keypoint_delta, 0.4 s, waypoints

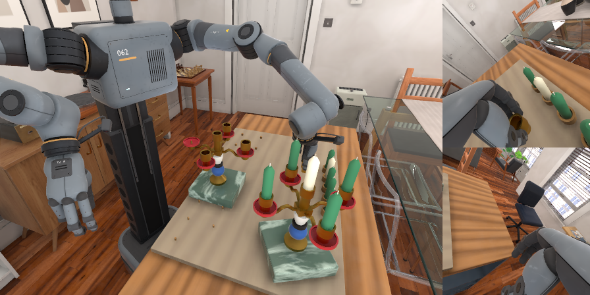R -287 387 356, 0 100 1, 34 1 -94, 49, tips 16 14 123, 27 80 125, 6 80 124, -13 40 67. L 276 462 641, 2 100 -2, -42 -1 -91, 21, tips 17 -27 123, 25 -64 125, 6 -64 124, -13 -41 58. Base. Camera 567, -1 53 85, 100 1 0

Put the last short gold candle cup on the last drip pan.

R500499500499500504502500495t500500500r500500500 L444418526521500513479500490t503476492i499515496m500511496r500499499 B500500500
